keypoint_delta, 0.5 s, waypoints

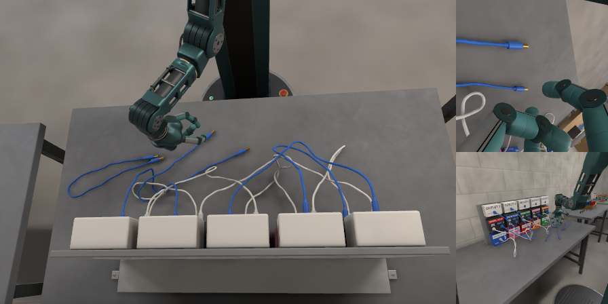R -200 911 380, 54 79 29, 71 -62 34, 34, tips 0 29 106, 20 12 152, -20 12 153. Base. Camera 1799, -11 94 32, 99 11 0

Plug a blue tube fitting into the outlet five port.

R508589507496493528484481549t500500500i500501500m500500500 B500500500
